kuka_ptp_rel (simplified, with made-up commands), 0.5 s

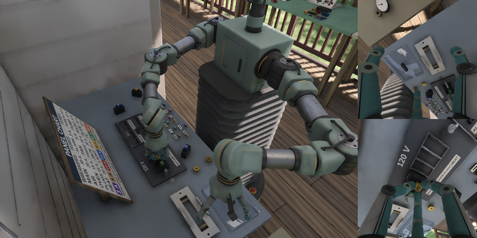R joints 86 -9 -103 60 -115 95 37, 516 107 83, -3 -3 -100, -100 -6 3, 14, tips 0 -13 145, 15 9 146, -13 9 146. L joints 93 71 -89 99 -126 114 -6, 450 450 198, 0 0 -100, 100 7 0, 142, tips 0 82 147, 71 -41 147, -71 -41 147. Torso joints 386. Base. Camera 726 704 901, -33 -64 -69, -89 46 -1

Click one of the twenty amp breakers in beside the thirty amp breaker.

R: PTP_REL {A1 1.28, A2 0.60, A3 0.38, A4 1.77, A5 0.30, A6 0.75, A7 0.66}
R: GRIP(0.3)
L: PTP_REL {A1 0.11, A2 0.23, A3 0.05, A4 0.53, A5 -0.05, A6 0.10, A7 0.24}
